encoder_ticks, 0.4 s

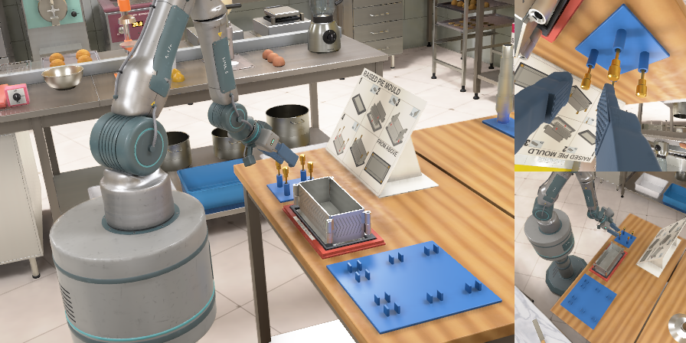R joints -26 31 143 11 -39 -3, 494 194 124, 69 21 -70, -30 95 -1, 32. Torso joints 287. Camera -304 -1357 830, 39 84 -39, 89 -45 -8
1752,2398,3670,2168,1600,2019,32,287

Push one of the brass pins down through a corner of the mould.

1740,2413,3671,2112,1588,2032,32,287
